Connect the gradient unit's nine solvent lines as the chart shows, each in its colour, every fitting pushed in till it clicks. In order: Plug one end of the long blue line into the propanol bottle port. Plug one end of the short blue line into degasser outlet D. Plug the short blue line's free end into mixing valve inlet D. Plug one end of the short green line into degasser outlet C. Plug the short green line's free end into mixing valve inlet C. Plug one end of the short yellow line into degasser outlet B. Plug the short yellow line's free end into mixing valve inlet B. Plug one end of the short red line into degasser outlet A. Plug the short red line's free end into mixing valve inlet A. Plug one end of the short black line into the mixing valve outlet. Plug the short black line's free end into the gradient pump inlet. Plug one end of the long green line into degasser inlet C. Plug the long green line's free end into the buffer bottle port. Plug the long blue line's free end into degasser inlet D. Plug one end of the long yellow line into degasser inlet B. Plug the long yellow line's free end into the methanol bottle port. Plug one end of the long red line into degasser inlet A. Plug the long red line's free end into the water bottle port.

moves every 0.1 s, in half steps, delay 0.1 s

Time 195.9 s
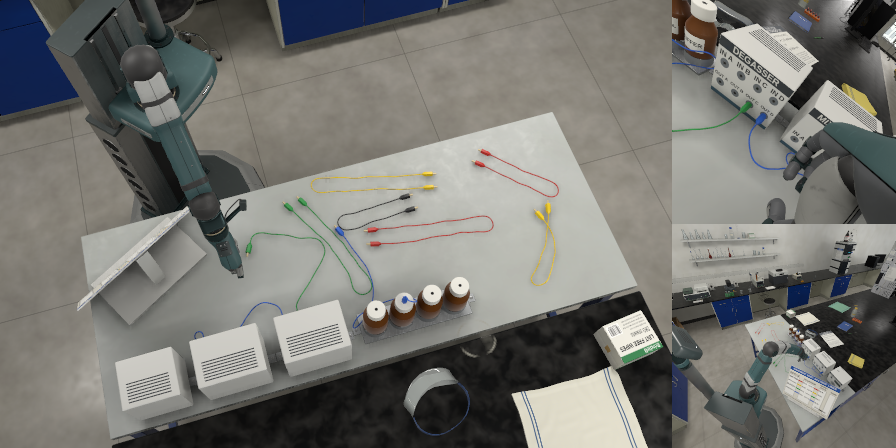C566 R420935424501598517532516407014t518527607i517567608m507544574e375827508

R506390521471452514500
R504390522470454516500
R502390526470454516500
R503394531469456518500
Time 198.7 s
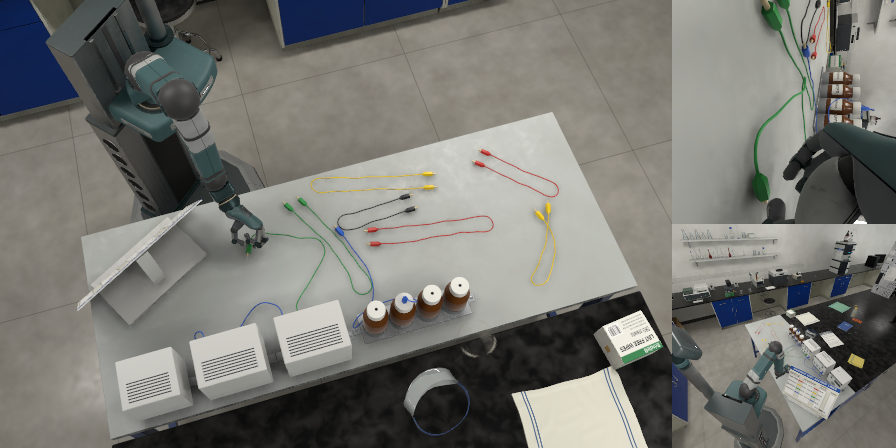C566 R420978447485572432598499478014t518527607i517567608m507544574e395850492

R500502500
R499510497499500502500
R499518497
R499528497
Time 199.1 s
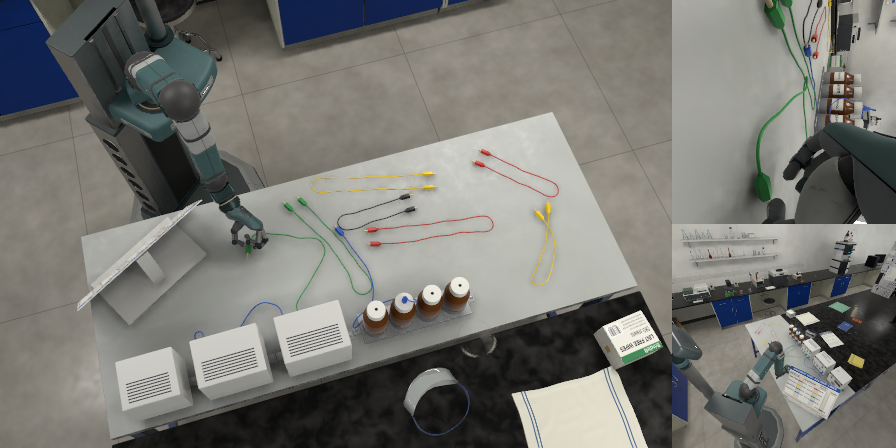C566 R420980447485572432598500479014t518527607i517567608m507544574e396852490

R500530500
R500524500
R500514500
hold
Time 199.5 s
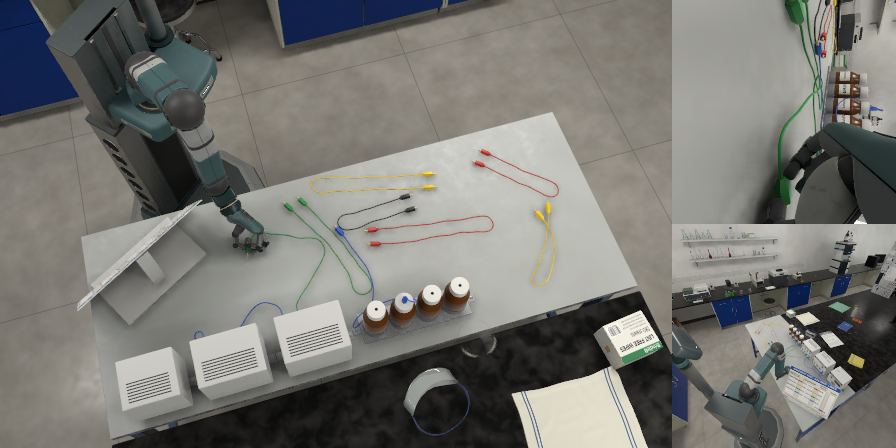C566 R420984446485572432598500478013t517527606i517567608m507544574e397856488

hold
Rt501505500i501495500
hold
hold
R499506502i501495500
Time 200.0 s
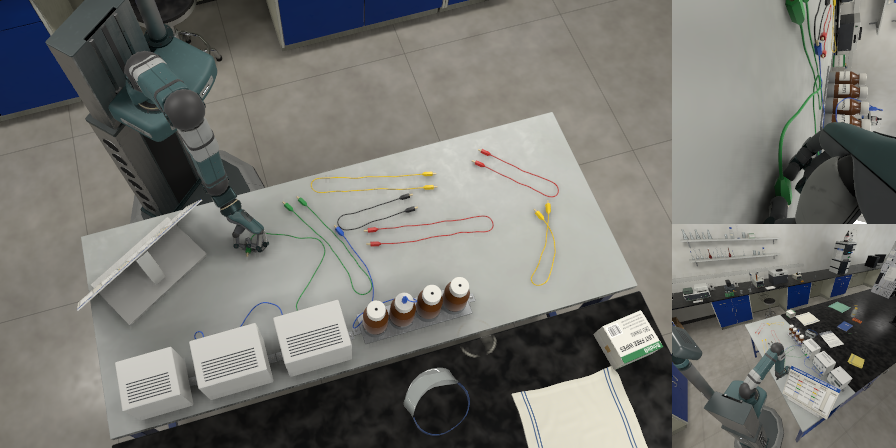C566 R420985446485572432598500478009t517530606i518565608m507544574e397856488

hold
Rt500501500i500495500
Rt500502500i500495500
Rt501503500
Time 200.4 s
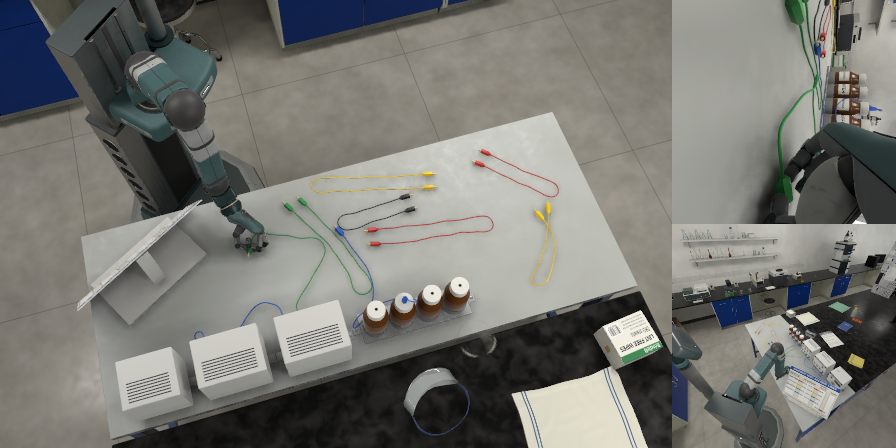C566 R420985446485572432598499478005t517532606i518561607m507544574e398856488

Rt501499500i500499500
Rt501500499i500498499m500500499
Rt501503498i501496498m500500497
Rt501504498i501495498
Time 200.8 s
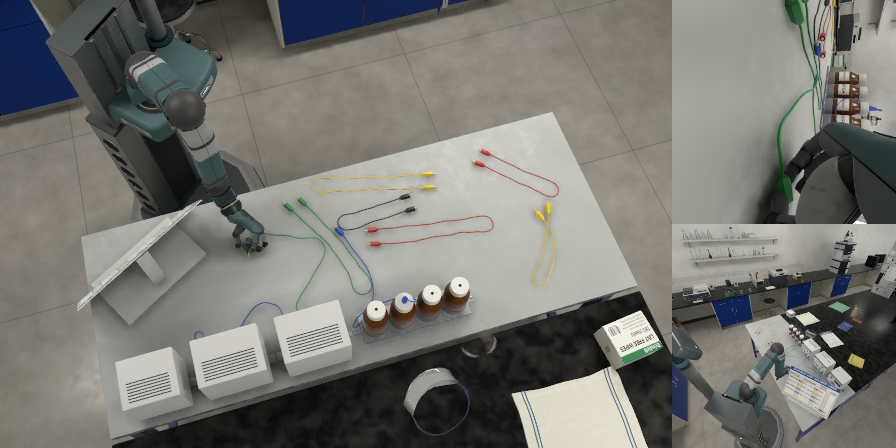C566 R420985446485572432598499478004t517533606i518560607m507544574e398856488

Rm500500497
Rt501504499i501495498m500500497
Rm500500497
Rm500500497
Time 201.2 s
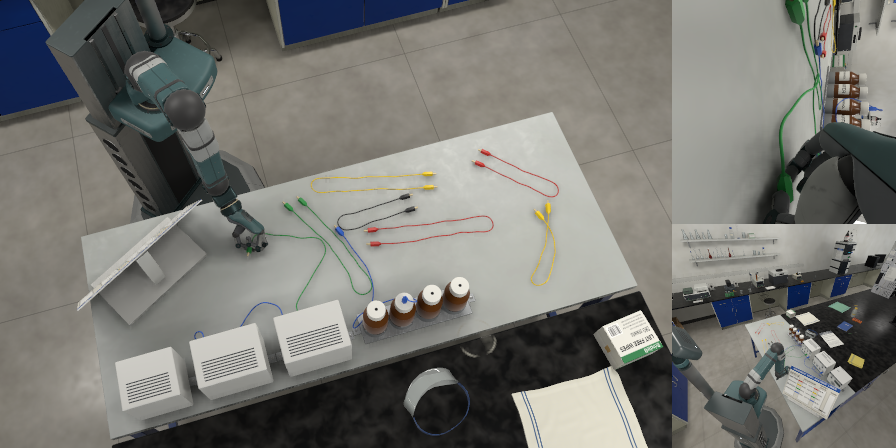C566 R420985446485572432598499478003t518534605i518560607m507544570e398856488

Ri501494498m500500497
R497504501t500506498i501492497m500500497
R497496501t501512495i502487494
R497484501t502518490i504481489m500501498
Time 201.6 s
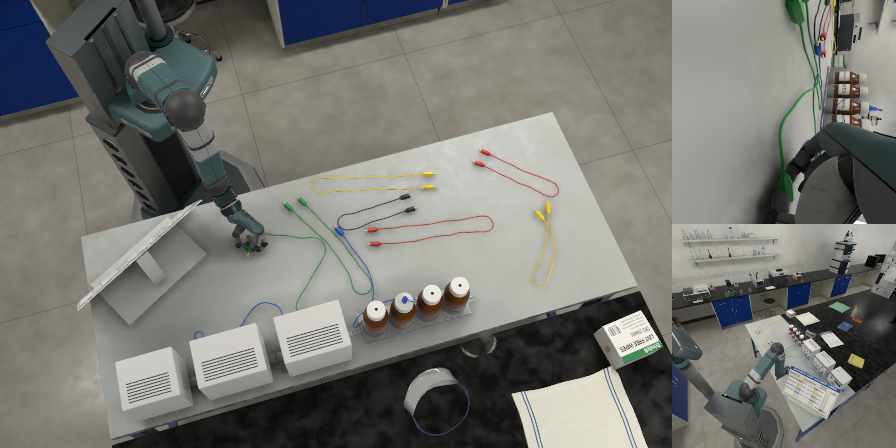C566 R420985446485572432598500478003t517534605i518560607m507544566e398856488

R499466502t502517490i504483489m500501498
R499452502t502515492i503485491m500501497
R497434505t501510495i502489494
R494418506t501509496i502490495
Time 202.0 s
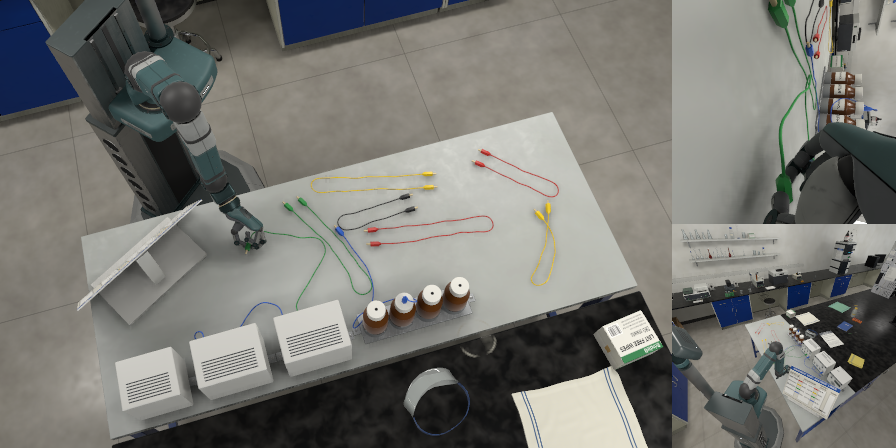C566 R420979447485572432598500479003t517534606i518559608m507545563e395850491

R493402507
R488392507
R487386506t501511495i501488493
R486384503500502500500t502513493i502486491
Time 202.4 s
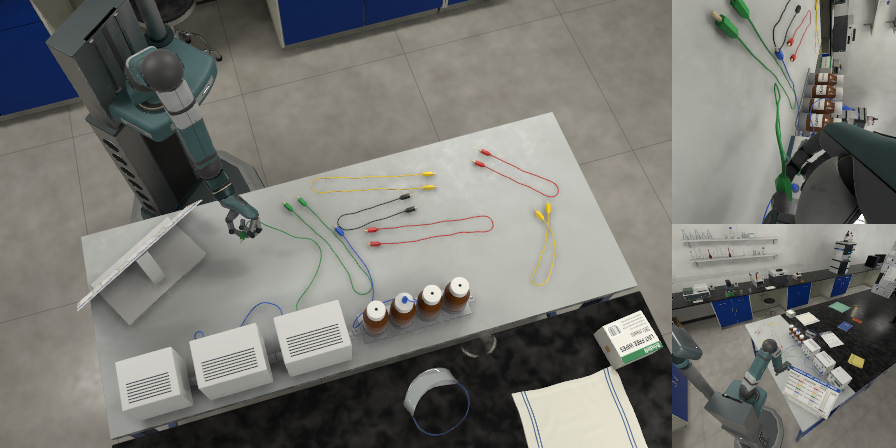C566 R419959448485572432598500478003t517534606i519559608m507545562e386833504

R486384500500504500500t502516492i504485490
R486384496t502518490i504483488
R484386494502504501500t502519489i504481487
R482384491502504501500t503520488i505480486
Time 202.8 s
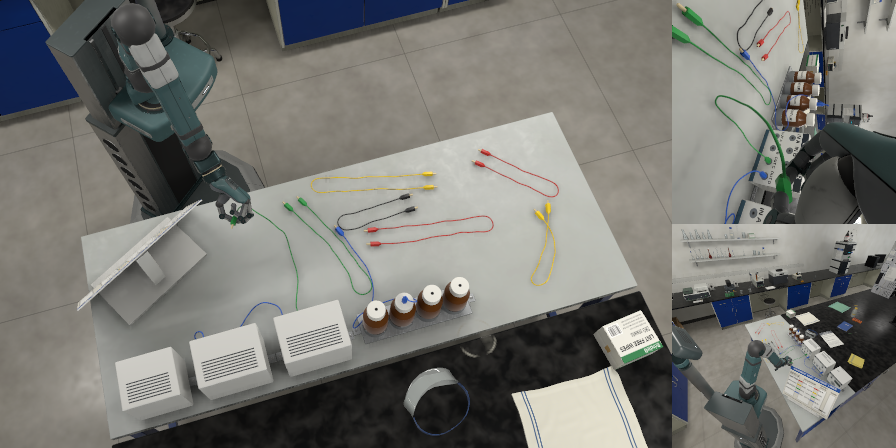C566 R416932449484571432597500477003t517534606i518559608m507545562e367817531

R482386488501504503500t503518490i504482488
R484386484500500507500t503520488i504481486
R483388482498496513500
R479388477498494518500t502518489i504482487
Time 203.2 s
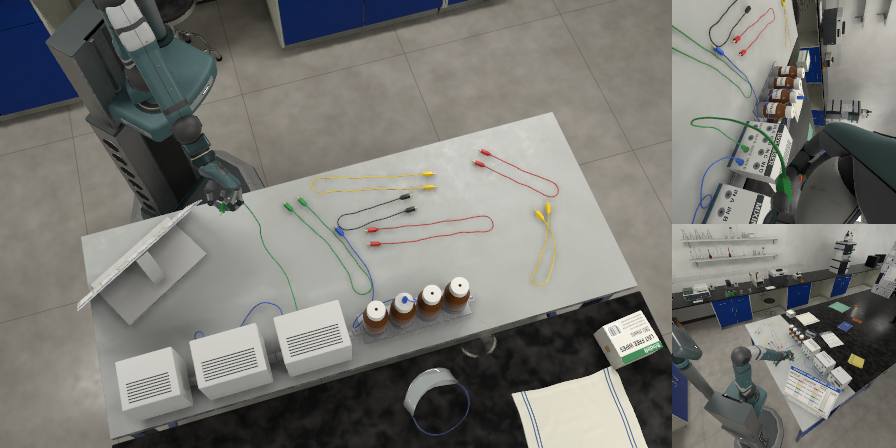C566 R413911447481571433597502475003t518534606i518559608m507545562e358814544

R478390471500492522500t502520488i504481486
R478394461499492523500
R476402446500494522500
R475416433500496522500
